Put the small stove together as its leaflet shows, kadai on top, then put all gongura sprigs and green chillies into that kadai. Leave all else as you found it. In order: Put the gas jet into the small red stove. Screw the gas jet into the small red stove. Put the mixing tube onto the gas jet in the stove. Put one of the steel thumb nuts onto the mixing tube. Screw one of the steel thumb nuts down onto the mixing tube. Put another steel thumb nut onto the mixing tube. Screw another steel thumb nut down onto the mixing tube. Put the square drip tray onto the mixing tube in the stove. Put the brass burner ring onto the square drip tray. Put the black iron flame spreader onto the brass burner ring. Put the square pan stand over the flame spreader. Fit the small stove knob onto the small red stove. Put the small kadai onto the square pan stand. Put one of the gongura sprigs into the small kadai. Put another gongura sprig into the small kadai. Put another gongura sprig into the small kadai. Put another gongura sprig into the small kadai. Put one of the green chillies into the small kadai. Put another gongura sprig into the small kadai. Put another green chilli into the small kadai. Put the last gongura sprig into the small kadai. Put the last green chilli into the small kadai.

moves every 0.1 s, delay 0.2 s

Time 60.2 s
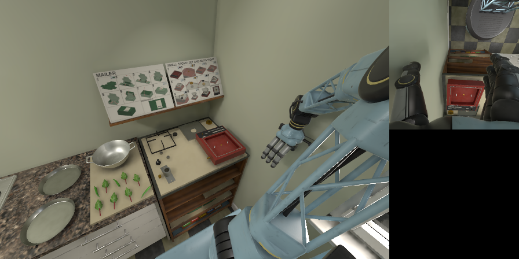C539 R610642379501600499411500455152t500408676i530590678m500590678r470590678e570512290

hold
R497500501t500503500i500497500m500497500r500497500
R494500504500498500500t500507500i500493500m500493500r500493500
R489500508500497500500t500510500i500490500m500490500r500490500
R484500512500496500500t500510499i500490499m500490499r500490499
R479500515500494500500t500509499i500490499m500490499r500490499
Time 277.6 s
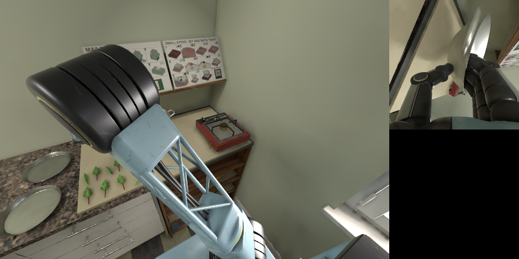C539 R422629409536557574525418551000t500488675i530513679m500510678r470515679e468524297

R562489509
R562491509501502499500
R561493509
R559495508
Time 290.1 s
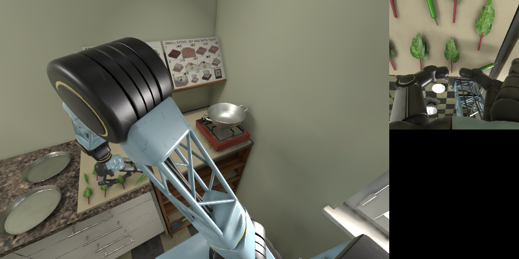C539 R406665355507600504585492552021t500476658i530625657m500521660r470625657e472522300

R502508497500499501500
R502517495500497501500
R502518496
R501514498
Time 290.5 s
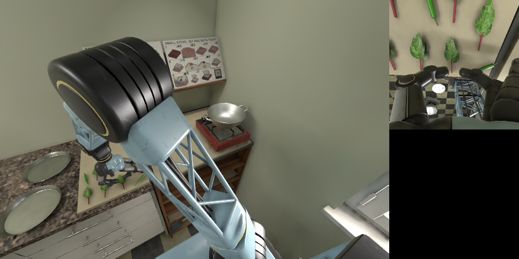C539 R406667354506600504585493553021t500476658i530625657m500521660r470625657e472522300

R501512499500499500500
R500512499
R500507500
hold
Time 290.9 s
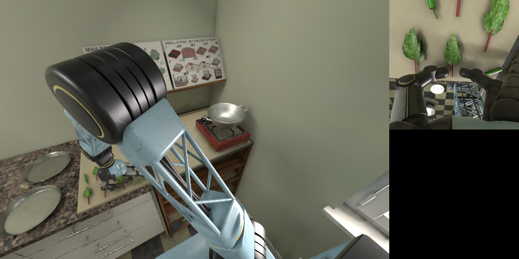C539 R406673353506600504583493555021t500476658i530625657m500521660r470625657e469523302

R501501500t500500501
Rt500501501m500498500
Rt500504501m500495500
Rt500504501m500495500
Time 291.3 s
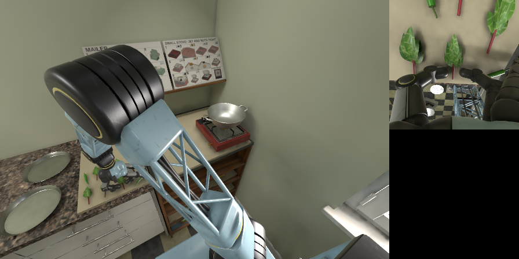C539 R406675353505600504583493555021t500477657i530625657m500521660r470625657e468524302

Rm500495500
Rt500504501m500495500
Rt500503500m500495500
Rt500504500m500495500
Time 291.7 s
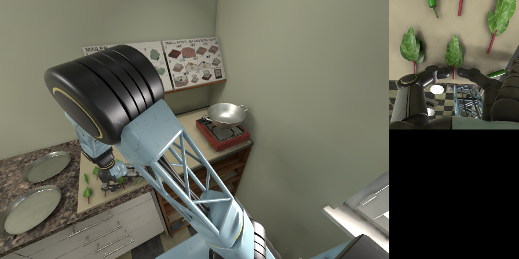C539 R406675353505600504583493555013t500480658i530625657m500516660r470625657e469524302

Rt500504500m500495500
Rt500504500m500495500
Rt500504500
Rt500504500
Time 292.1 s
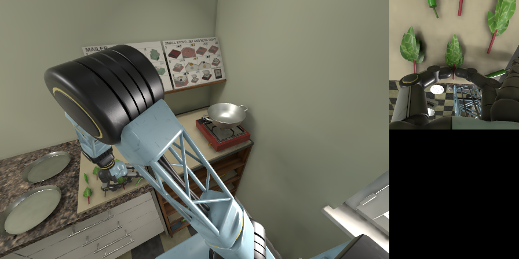C539 R406675353505600504583493555003t500483658i530625657m500510660r470625657e469524302

R501498500t500504500
R501495500t500500499i500499501m500497498r500499501
R501489500t500501498i500495504m500494496r500495504
R500485500i500493506r500493506
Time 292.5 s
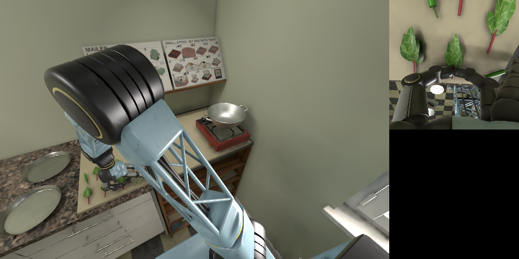C539 R406675353505600504583493555000t500487658i530625657m500508661r470625657e469524302

R500482500t500504498i500492506m500493497r500492506
R500483500i500492506m500493497r500492506
R500489500t500505498i500492506m500492496r500492506
Rt500506497i500492505r500492505
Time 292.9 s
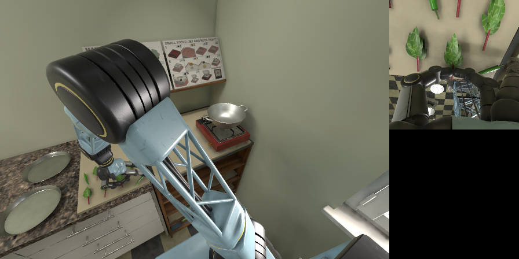C539 R406669353505600504583493556000t500486657i530618662m500506660r470618662e472522300

Ri500492505m500491495r500492505
Rt500507496i500492505m500490494r500492505
R502498501i500492505m500489494r500493504
R508490506500500499500i500492504m500489493r500492504
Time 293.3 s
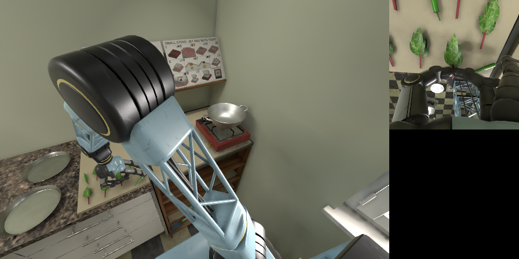C539 R406667353505600504583493555000t500486658i530608669m500506660r470608669e473521300

R517481512i500494503r500493504
R530471520502500498500t500508496i500495502r500494503
R540464527503500496500
R546462530503500495500
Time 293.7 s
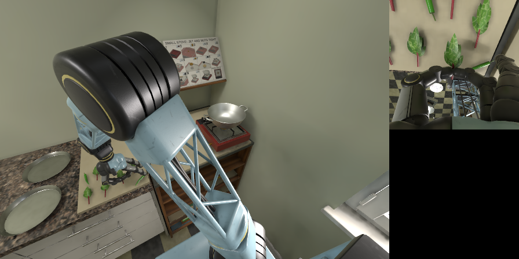C539 R409664354506600504583492556000t500486658i530599674m500506660r470600673e477519300

R549464533503500494500
R551467535503500494500i500499501
R552469536503500494500
R553470536503500494500
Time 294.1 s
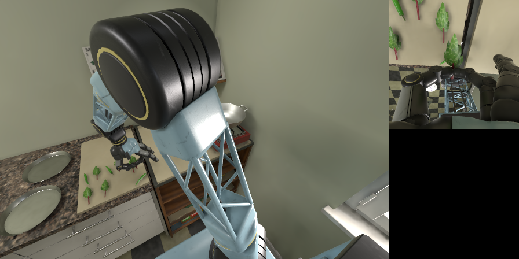C539 R428648368512599509582486555000t500487658i530596676m500506660r470595676e490513298

R552470536504500494500
R552470536504501493500
R552470536504500493500
R553470536504500494500
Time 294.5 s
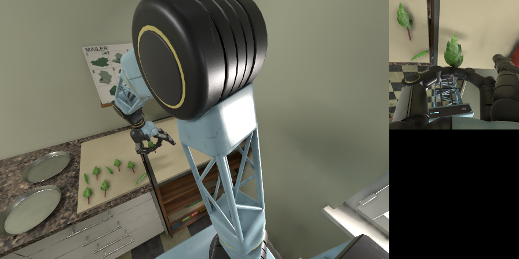C539 R450635383519597513581477554000t500487658i530595676m500506660r470595676e502510297

R554470536504500494500
R553472537504500494500
R554475538503500494500
R555480538503500495500
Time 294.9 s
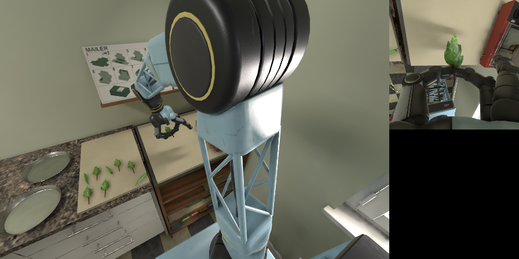C539 R469624396525595517579470553000t500487658i530595676m500506660r470595676e510508296

R557483538503500495500
R557487538503500496500
R557490539502500497500
R558494540502500498500
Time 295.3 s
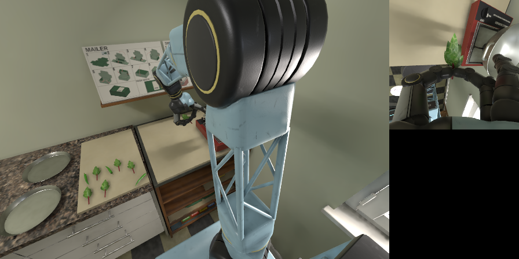C539 R495613414532592521577462552000t500487658i530595676m500506660r470595676e513508299

R558497541502500498500
R558499540
R558501540
R555507537502500499500
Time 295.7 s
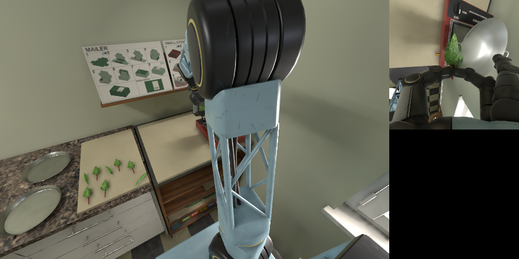C539 R519610430535591522576459551000t500487658i530595676m500506660r470595676e512509307

R548513533e493512532
R535521525e492511528
R522526517501500499500e494510523
R513531509
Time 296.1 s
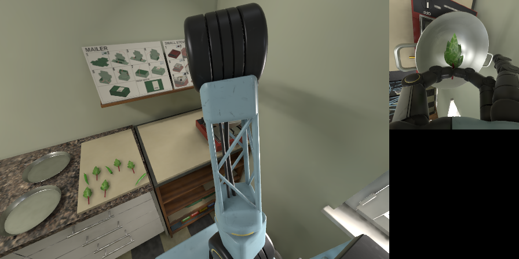C539 R539612444535591523575458550000t500487658i530595676m500506660r470595676e510514320

R507534505t500505497m500491495
R502534502t500502499m500497499
R500529501t500499500m500501500
R499517500
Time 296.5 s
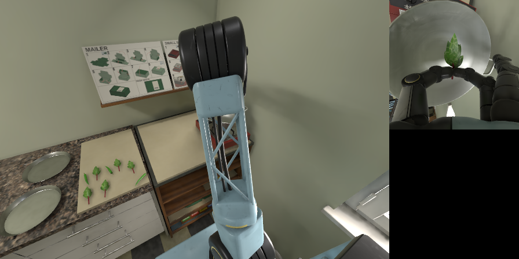C539 R549625450536590523575457550000t500487658i530595676m500506660r470595676e508518329

Rt500499500m500501500
Rt500498500i500505497m500503500r500505497
R500499499t500496500i500513493m500506500r500513493
Rt500493499i500518489m500509499r500517491
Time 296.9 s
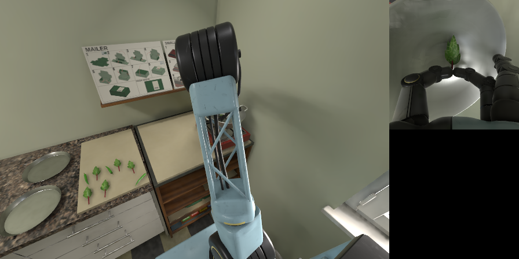C539 R549633451536590524575457550000t500486658i530595676m500507661r470595676e506520332

Rt500491500i500520488m500511500r500515491
Ri500515490m500509500r500514490
Rt500496500i500511492m500505500r500511491
R500500500t500499500i500506495r500508493
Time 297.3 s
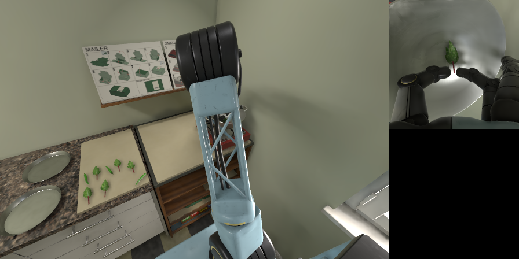C539 R549632450536590524575457550010t500481658i530610668m500514660r470610668e506519332

R500498500t500501500r500505496
R500485500t500501500
R498469499i500501499
R491459495
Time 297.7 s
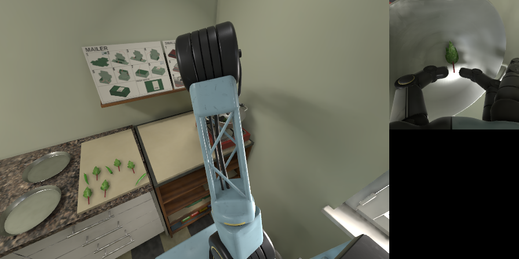C539 R549632450536590524575457550021t500476658i530623658m500521660r470623658e506519332

R480460490500500501500i500501499
R463471481499501502500i500502498
R449484473497501503500
R441494469497500504500
